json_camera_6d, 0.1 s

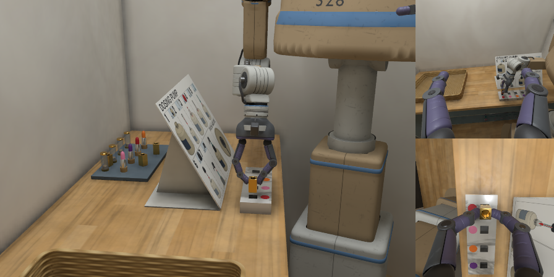R 111 97 1056, -3 100 7, -99 -4 17, 14, tips 0 -14 145, 0 16 146. L 369 -229 779, -97 10 21, 18 -27 95, 126, tips 0 75 146, 0 -74 147. Base. Camera 1354, -1 -95 -30
{"right": {"position": [0.111, 0.097, 1.056], "rotation": [-0.168, 0.066, -0.984, -0.985, -0.040, 0.166], "gripper": 0.014, "thumb": [0.000, -0.014, 0.145], "index": [0.000, 0.016, 0.146]}, "left": {"position": [0.369, -0.229, 0.779], "rotation": [-0.153, -0.957, -0.245, 0.177, -0.271, 0.946], "gripper": 0.126, "thumb": [0.000, 0.075, 0.146], "index": [0.000, -0.074, 0.147]}, "base": [0.000, 0.000, 0.000]}

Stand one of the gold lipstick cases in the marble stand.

{"right": {"position": [0.111, 0.102, 1.058], "rotation": [-0.170, 0.066, -0.983, -0.985, -0.040, 0.167], "gripper": 0.000, "thumb": [0.000, 0.005, 0.136], "index": [0.000, -0.015, 0.129]}, "left": {"position": [0.369, -0.229, 0.779], "rotation": [-0.153, -0.958, -0.244, 0.177, -0.269, 0.947], "gripper": 0.126, "thumb": [0.000, 0.075, 0.146], "index": [0.000, -0.074, 0.147]}, "base": [0.000, 0.000, 0.000]}
